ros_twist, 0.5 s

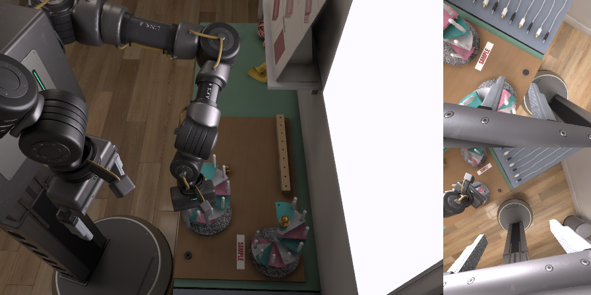R 369 -119 575, 0 0 -100, 0 -100 0, 110. L 464 38 211, 15 -27 -95, -86 -50 1, 42. Base. Camera 651 -323 1140, -17 54 -82, 96 29 -1

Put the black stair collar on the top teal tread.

right_twist: {linear: {x: 0.000, y: 0.000, z: 0.000}, angular: {x: 0.00, y: 0.00, z: 0.00}}
right_gripper: {position: 0.110}
left_twist: {linear: {x: -0.045, y: -0.068, z: -0.218}, angular: {x: 0.36, y: 0.25, z: 0.42}}
left_gripper: {position: 0.042}
cmd_vel: {linear: {x: 0.000, y: 0.000}, angular: {z: 0.000}}
